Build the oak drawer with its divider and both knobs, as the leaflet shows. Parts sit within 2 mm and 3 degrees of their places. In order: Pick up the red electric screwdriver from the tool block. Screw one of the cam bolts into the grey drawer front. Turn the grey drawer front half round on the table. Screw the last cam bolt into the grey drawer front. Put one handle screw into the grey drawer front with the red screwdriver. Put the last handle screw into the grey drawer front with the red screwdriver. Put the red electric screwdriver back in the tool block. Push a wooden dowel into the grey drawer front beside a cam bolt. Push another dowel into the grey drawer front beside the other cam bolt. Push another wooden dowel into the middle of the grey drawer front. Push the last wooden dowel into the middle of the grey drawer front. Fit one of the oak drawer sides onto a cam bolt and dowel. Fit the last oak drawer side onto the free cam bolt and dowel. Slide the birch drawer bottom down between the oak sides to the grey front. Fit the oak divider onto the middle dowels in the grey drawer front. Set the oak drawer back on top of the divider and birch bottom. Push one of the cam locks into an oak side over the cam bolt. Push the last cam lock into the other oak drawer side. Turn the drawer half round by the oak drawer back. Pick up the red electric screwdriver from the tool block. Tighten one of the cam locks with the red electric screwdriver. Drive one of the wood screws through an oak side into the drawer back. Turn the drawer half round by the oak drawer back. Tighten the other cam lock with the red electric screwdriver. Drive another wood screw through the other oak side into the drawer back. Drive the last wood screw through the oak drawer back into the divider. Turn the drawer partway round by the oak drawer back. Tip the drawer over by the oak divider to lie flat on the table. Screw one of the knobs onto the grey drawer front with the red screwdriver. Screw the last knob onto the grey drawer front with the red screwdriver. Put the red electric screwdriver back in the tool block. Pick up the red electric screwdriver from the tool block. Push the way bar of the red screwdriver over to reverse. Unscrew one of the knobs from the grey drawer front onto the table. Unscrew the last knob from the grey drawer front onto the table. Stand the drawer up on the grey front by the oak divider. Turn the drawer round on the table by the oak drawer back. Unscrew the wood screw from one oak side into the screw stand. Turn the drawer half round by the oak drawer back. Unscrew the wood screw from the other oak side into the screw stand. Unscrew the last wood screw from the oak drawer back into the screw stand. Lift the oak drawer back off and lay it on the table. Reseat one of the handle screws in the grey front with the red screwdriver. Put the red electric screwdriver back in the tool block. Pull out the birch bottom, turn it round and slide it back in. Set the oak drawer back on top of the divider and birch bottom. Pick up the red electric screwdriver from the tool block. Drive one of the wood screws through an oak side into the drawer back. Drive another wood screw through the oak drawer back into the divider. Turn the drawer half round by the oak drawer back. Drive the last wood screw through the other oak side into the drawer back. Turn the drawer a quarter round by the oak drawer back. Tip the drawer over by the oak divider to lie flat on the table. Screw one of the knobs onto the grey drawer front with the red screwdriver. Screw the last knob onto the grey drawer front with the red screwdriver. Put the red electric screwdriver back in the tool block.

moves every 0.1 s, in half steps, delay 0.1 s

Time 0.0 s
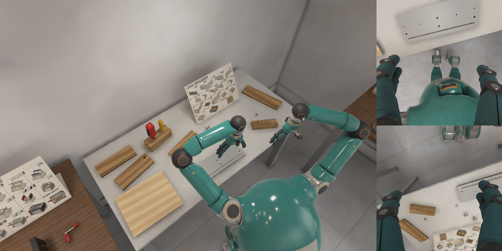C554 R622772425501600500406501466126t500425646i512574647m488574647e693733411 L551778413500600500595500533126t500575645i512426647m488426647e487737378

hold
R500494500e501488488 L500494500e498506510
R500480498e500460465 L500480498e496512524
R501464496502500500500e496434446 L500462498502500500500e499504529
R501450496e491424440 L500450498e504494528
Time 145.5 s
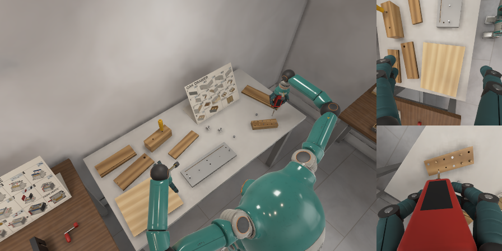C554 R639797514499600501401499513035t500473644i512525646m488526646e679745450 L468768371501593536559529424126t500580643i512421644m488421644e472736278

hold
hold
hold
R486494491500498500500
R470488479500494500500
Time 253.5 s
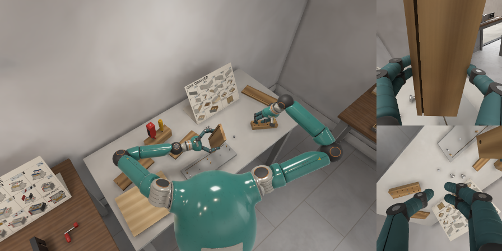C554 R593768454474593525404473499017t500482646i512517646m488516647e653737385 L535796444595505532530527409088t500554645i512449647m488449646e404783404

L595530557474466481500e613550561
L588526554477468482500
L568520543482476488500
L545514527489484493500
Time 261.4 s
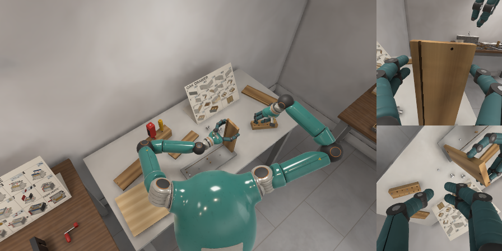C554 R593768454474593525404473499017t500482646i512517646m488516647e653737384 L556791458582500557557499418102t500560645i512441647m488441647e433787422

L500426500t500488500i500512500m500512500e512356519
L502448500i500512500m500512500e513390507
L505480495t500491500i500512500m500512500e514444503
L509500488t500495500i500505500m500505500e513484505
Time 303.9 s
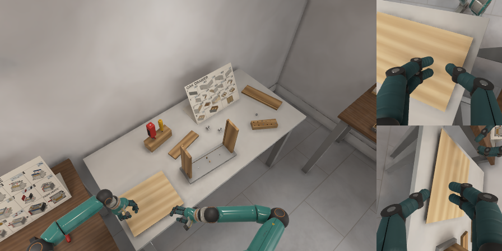C554 R474826341424563517449427545032t500475646i512524647m488524647e594784326 L417823345530595498432520429020t500519645i512482647m488483647e351756289

R420562483491512521500 L445552473506528543500e503498505
R441546488494510515500 L459538480503520531500
R464530494498506510500 L474524488502512519500
R484512498499504504500 L487512495500506508500
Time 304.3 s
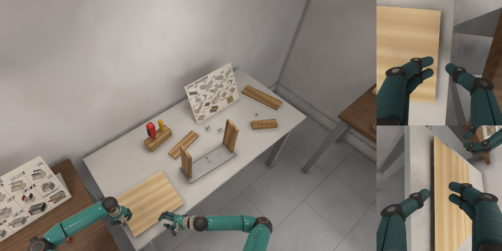C554 R458838338418554520463424553032t500475646i512524647m488524647e581808323 L405833340503600500418502443020t500519645i512482647m488483647e351756290

L497504497
R500500500500500500500
hold
hold
L502510500
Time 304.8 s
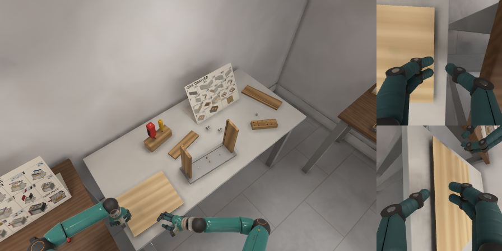C554 R457839338418553520464423554032t500475646i512524647m488524647e580812322 L404834339500600500417500445020t500519645i512482647m488483647e351757290

L502524499502500500500
L503538497
L503544497
L502540499500498502500
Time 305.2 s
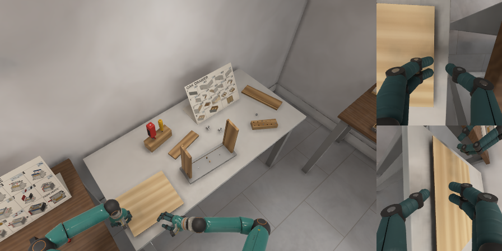C554 R457839338418553520464423553032t500475646i512524647m488524647e580812322 L405837339500600500417500445020t500519645i512482647m488483647e351759291

L502528499
L502520500500500500500
L500518498
L499518498
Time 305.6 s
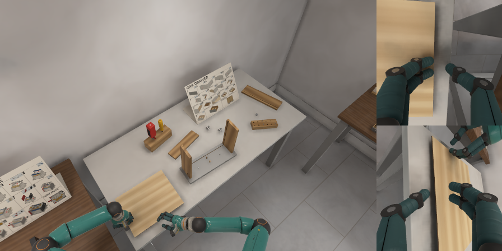C554 R457839338418553520464423553032t500475646i512524647m488524647e580812322 L405845339500600500417500444019t500519645i512483646m488483646e352762292

L498512500m500498500
L500508500i500498501
Lm500498501
L499504498
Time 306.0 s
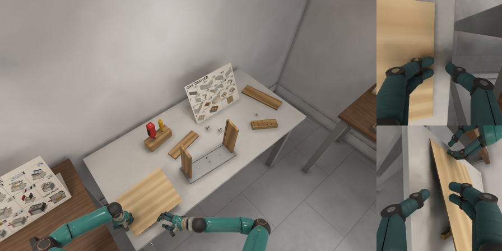C554 R457839338418553520464423553032t500475646i512524647m488524647e580812322 L405847339500600500417500444019t500519645i512483646m488483646e352763292

Li500497501
R500502502 Li500497501m500497501
R495506511 Li500497501
R489512522500498500500
R480514534 Li500497501
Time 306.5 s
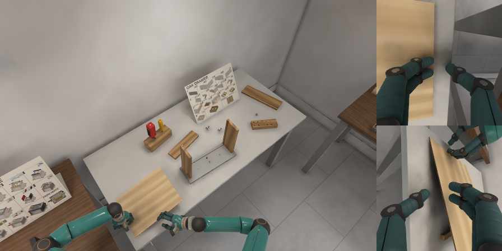C554 R457840340418553520464423553032t500475646i512524647m488524647e579812322 L405847339500600501417500444019t500519645i512483646m488482646e352763292

R476516542500498500500
R474510541 Li500496501
R477504538
R481502528
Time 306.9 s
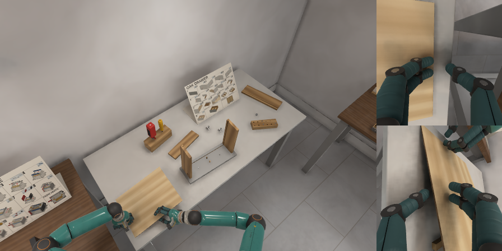C554 R452842347417553519464423553032t500475646i512524647m488524647e574810326 L405847339500600501417500444020t500519645i512483646m488482646e352763292

R485500519 Lm500497502
Li500496502
R499500504
hold
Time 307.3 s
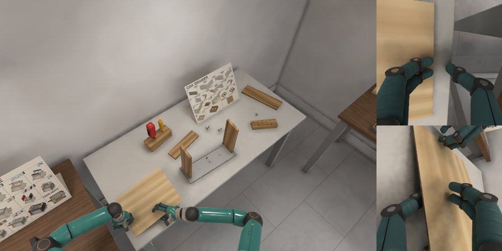C554 R449842352417553519464423553032t500475646i512524647m488524647e571808329 L405847339500600501417500444020t500519645i512482646m488482646e352763292

hold
L500498500
L500488500
L500470500
Rt500501500i500496500m500495500 L500456500
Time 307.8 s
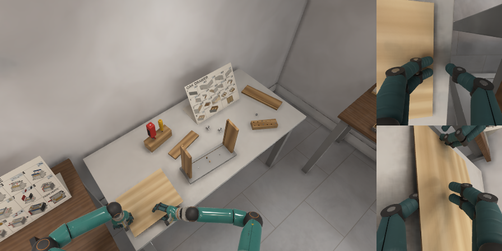C554 R449842352417553519464423553032t500474646i512524647m488524647e571808329 L405845339500600500417500444021t500519645i512481647m488481648e352763292

R500492498505498505500i500495500 L502446500i500498500m500501499
R501486496510498509500m500495500 L500444500i500499500
R503488495514500509500i500495500m500495500 L500442500i500502499m500502499e498470491
R503490495514502509500i500495500m500495500 L500444500i500503499e501468494
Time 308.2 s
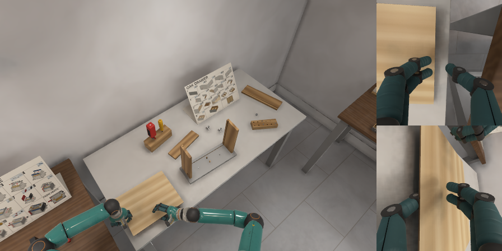C554 R449840352415548521466419549027t500475646i512519647m488519647e572809328 L405833339500600500417500444022t500519645i512479648m488481647e351758290

R503490495514500509500i500495500m500495500 L500446500
R503488495514500509500i500495500m500495500 L500450500
R506492493512500509500i500495500m500495500 L500464500
R504490493514500509500i500495500m500494500 L500476500
